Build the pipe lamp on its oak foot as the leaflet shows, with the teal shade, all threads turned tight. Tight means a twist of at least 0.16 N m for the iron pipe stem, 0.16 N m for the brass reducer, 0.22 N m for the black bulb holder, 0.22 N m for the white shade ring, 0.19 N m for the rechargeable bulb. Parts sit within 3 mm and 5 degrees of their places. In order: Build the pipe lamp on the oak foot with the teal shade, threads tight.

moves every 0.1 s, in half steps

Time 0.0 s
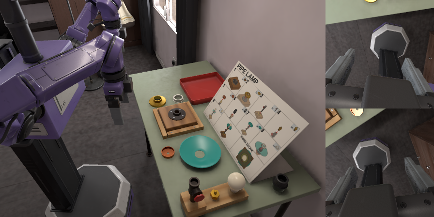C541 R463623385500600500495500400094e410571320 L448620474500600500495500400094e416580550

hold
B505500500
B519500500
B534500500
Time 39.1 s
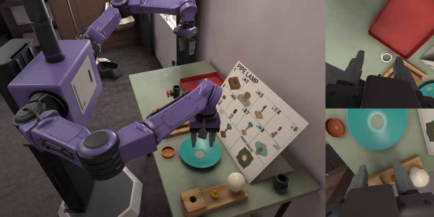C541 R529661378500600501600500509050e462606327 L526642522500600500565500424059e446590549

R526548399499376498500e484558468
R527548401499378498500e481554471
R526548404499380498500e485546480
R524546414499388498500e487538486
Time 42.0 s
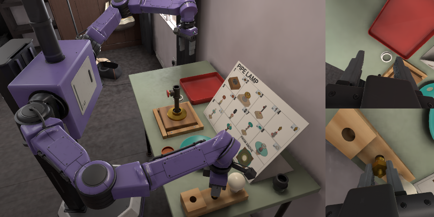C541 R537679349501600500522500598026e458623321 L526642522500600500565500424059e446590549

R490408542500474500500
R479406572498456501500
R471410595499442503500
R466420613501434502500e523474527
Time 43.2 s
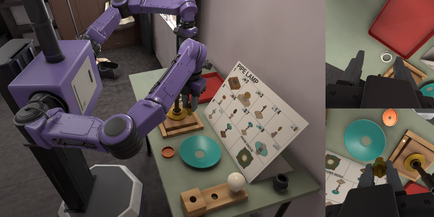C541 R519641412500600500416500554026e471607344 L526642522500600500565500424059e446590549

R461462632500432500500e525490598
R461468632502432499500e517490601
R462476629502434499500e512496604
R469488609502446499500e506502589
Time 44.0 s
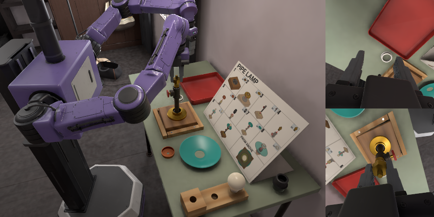C541 R509635446500600500400500498026e475606374 L526642522500600500565500424059e446590549

hold
hold
R500502515
R499506529
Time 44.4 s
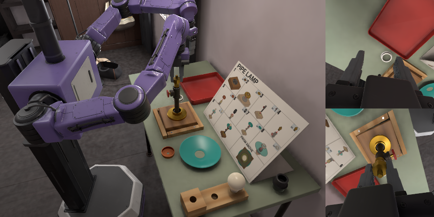C541 R509635447500600500400500498026e475606374 L526642522500600500565500424059e446590549

R499514533
R500520526499500498500
R499522513
R500520504
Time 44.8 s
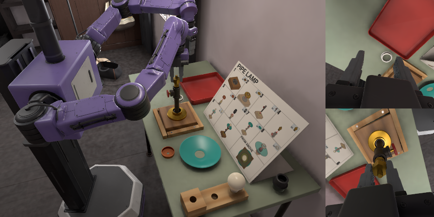C541 R509639452500600500400500498026e475608379 L526642522500600500565500424059e446590549

R500518500
R500514500
R498510501
hold
hold
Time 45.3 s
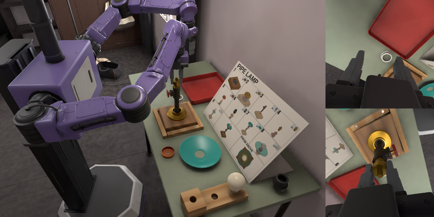C541 R509641452501600500400501498026e475610379 L526642522500600500565500424059e446590549

R499504498500548500500e500490496
R499504498500594500500
R499504498500622500500
R499504498500626500500e495460493
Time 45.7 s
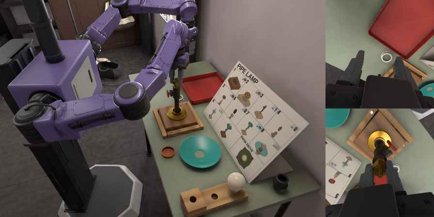C541 R509641452500600500411500545026e474605377 L526642522500600500565500424059e446590549

R498504501500628500500
R498502501500628500500
R498502501500628500500e488456498
R498502501500628500500
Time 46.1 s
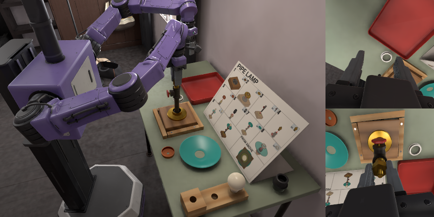C541 R509641452500600500474500597026e473596377 L526642522500600500565500424059e446590549

R498502501500626500500e487464501
R498502501500626500500
R498502501500626500500
R498502501500626500500e483462507
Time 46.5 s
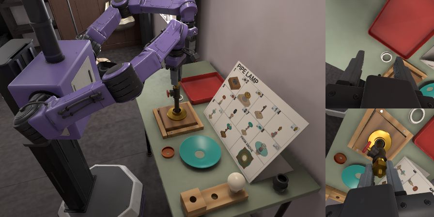C541 R509642452500600500555500583026e470588378 L526642522500600500565500424059e446590549

R498502501500626500500
R498502501500626500500
R498502501500626500500e478464514
R498502501500626500500
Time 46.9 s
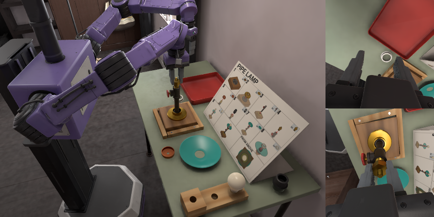C541 R509642452500600500599500514026e466581380 L526642522500600500565500424059e446590549

R500502500500626500500
R500502500500626500500e475468522
R500502500500626500500
R500500500500626500500
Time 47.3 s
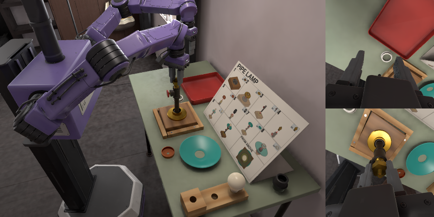C541 R509642452500600500577500436026e461575384 L526642522500600500565500424059e446590549

R500500500500626500500e472474527
R500500500500626500500
R500500500500626500500e474480526
R500500500500626500500e484488518
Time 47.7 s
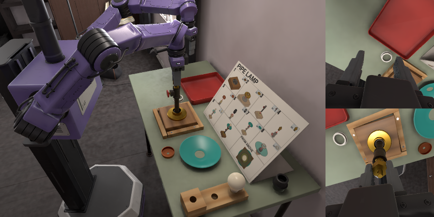C541 R509642452500600500503500400026e455570389 L526642522500600500565500424059e446590549

R500500500500626500500e494496507
R500500500500626500500e500500500
R500500500500626500500e500500500
R499500498500626500500e500500500
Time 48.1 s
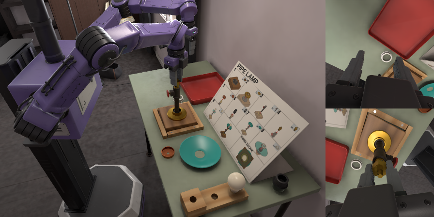C541 R509642452500600500428500431026e455569390 L526642522500600500565500424059e446590549

R499500498500626500500e498498501
R499500498500618500500e497498503
R499500498500580500500
R499500498500536500500
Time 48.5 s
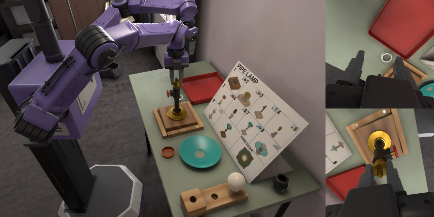C541 R509642452500600500400500498026e454569391 L526642522500600500565500424059e446590549

hold
hold
R500500500500494500518
R500500500500482500500
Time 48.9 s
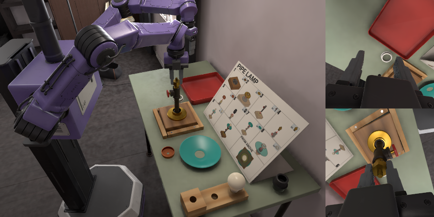C541 R509642452500600500400500500028e454569391 L526642522500600500565500424059e446590549

R500500500500448500500e517510484
R500500500500410500500
R499500498500382500500
R499500498500370500500e530526470
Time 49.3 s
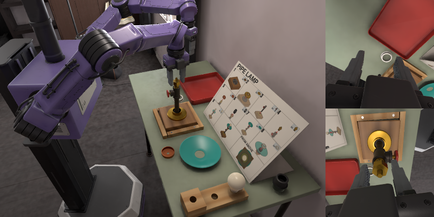C541 R509642452500600500413500451044e457571387 L526642522500600500565500424059e446590549

R498500501500366500500
R500500500500366500500e534536472
R500500500500366500500
R500500500498366501500e530540478
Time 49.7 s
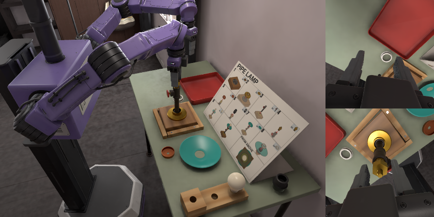C541 R509642452500600500483500401044e463577382 L526642522500600500565500424059e446590549

R500500500498366501500
R500500500500366500500e525542483
R500500500500366500500
R500500500500366500500e522544486
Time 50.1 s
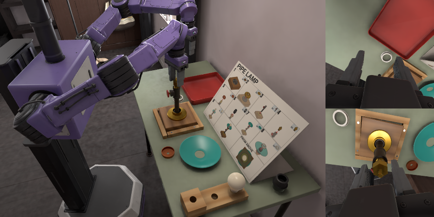C541 R509642452500600500567500426044e468585378 L526642522500600500565500424059e446590549

R500500500500366500500
R499500498500366500500e520546491
R499502498500366500500
R500500500500366500500e514548498
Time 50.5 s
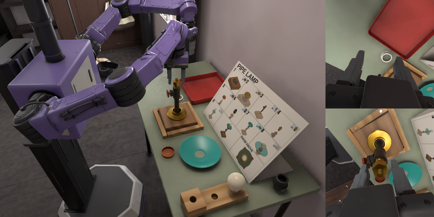C541 R509642452500600500600500506044e472594377 L526642522500600500565500424059e446590549

R500500500500366500500
R500500500499366498500e512550502
R500500500499366498500
R498500501500366500500e508548508
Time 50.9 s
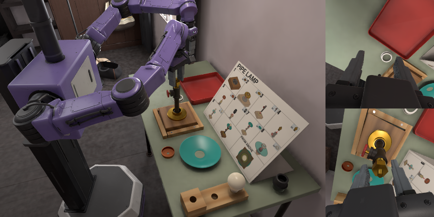C541 R509642452500600500558500582044e474603377 L526642522500600500565500424059e446590549

R498500501500366500500
R500502500500366500500e504546509
R500502500500366500500
R500500500500366500500e500528511
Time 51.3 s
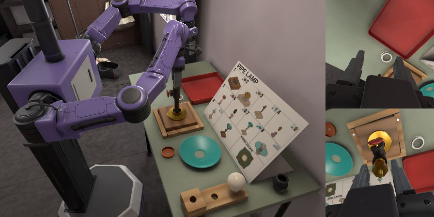C541 R509642452500600500472500596044e475611379 L526642522500600500565500424059e446589549

R500500500500366500500e499510503
R500500500500366500500e499498498
R500498500500366500500
R497500499500374500500
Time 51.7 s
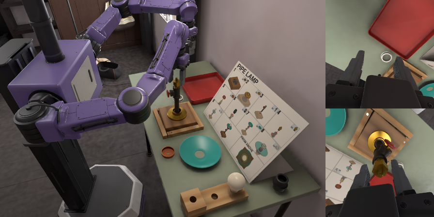C541 R509642452500600500408500539044e475612380 L526642522500600500565500424059e446590549

R500500500500414500500
hold
hold
R497500499500500500500
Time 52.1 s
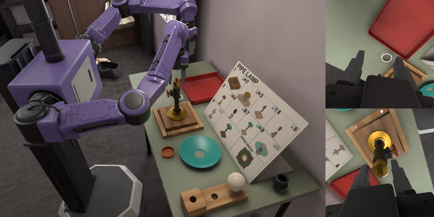C541 R509642452500600500400500501044e475615381 L526642522500600500565500424059e446590549

hold
hold
R500500500500500500476
hold
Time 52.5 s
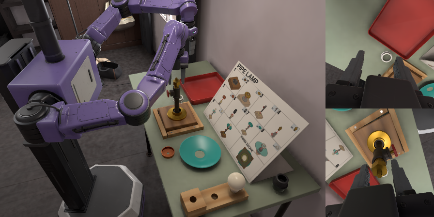C541 R509642452500600500400500501039e475615381 L526642522500600500565500424059e446590549

hold
hold
R500500500500526500500
R500500500500570500492
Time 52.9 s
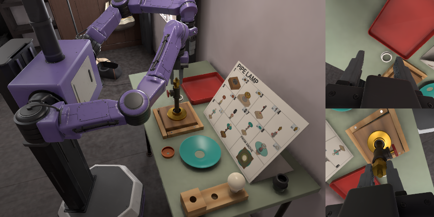C541 R509642452500600500400500506026e475614380 L526642522500600500565500424059e446590549

R500500500500608500500e499460483
R500500500500622500500
R500500500500626500500e496462486
R500500500500626500500
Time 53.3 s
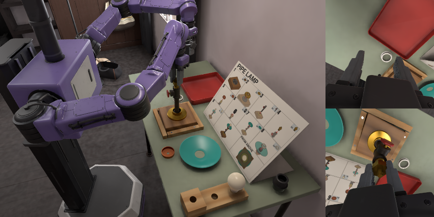C541 R509642452500600500432500573026e475606378 L526642522500600500565500424059e446590549

R500500500500626500500
R499500498500626500500e492458492
R499500498500626500500
R500500500500626500500e489460500
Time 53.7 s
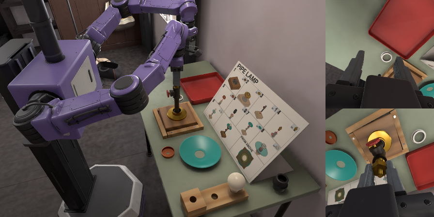C541 R509642452500600500509500600026e473598377 L526642522500600500565500424059e446590549

R500500500500626500500
R499500498500626500500e488460503
R499500498498626501500
R499500498498626501500e484460509
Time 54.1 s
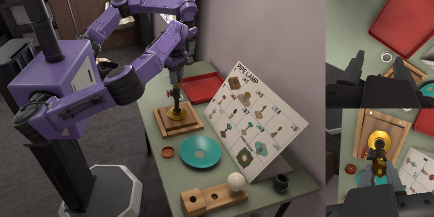C541 R509642452500600501580500559026e471590377 L526642522500600500565500424059e446590549

R497500499498626501500
R497500499500626500500e481462512
R497500499500626500500
R497500499498626501500
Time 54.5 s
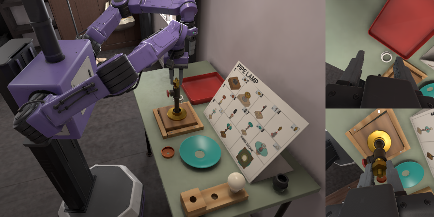C541 R509642452500600500598500480026e467582379 L526643522500600500565500424059e446590549

R498500501498626501500e475466522
R497500499500624500500
R497500499500624500500
R498500501500626500500e473472524
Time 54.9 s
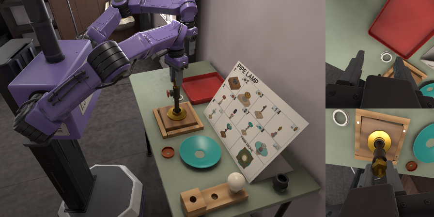C541 R509642452500600500550500414026e462575383 L526642522500600500565500424059e446590549

R498500501500626500500
R500500500500626500500
R500500500500626500500e471476530
R498500501500626500500e477482523
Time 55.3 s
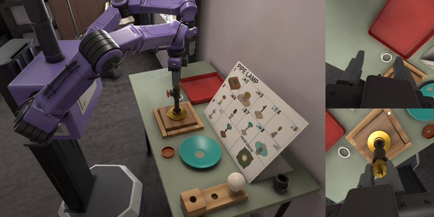C541 R509642452500600500469500405026e456571389 L526642522500600500565500424059e446590549

R500500500500626500500e487490514
R500500500500626500500e494498507
R500500500500626500500e498500501
R500500500500626500500e498500501
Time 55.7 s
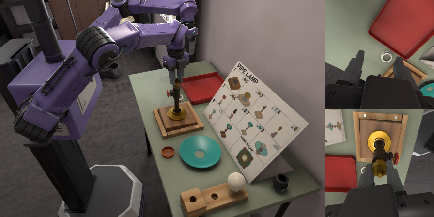C541 R509642452500600500408500460026e455570391 L526642522500600500565500424059e446590549

R500500500500602500500e496498502
R500500500500556500500
hold
hold
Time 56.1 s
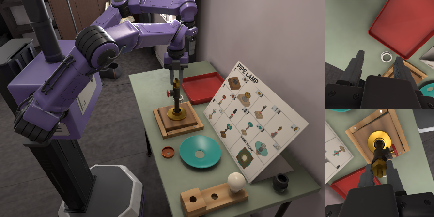C541 R509642452500600500400500504026e454569391 L526642522500600500565500424059e446590549

R500500500500500500500
R500500500500500500518
R500500500500494500500
R500500500500482500500
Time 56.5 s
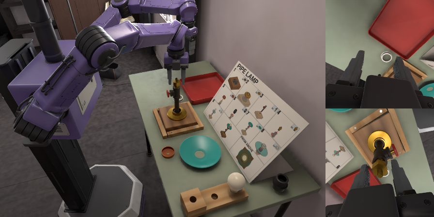C541 R509642452500600500400500503044e454569391 L526642522500600500565500424059e446590549

R499500498500448500500
R499500498500410500500e522514475
R499500498500382500500
R499500498500370500500e532528469
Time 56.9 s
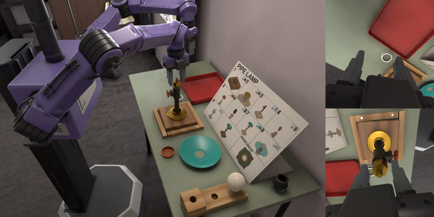C541 R509642452500600500411500454044e458572387 L526642522500600500565500424059e446590549

R500500500500366500500
R500500500500366500500e531534471
R500500500500366500500
R499500498500366500500e531538476
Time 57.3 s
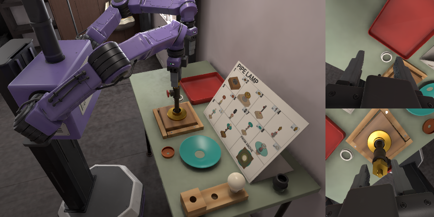C541 R509642452500600500481500402044e463578382 L526642522500600500565500424059e446590549

R500500500500366500500
R500500500500366500500e526542484
R500500500498366501500
R500500500498366501500e521544489
